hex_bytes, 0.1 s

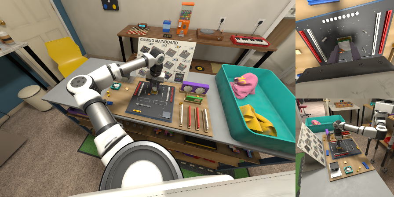R 46 480 486, 0 100 0, 98 0 -21, 33. Base. Camera 1369, 0 77 63, 100 0 0

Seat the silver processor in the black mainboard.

8028048137F8803810BA1800800800
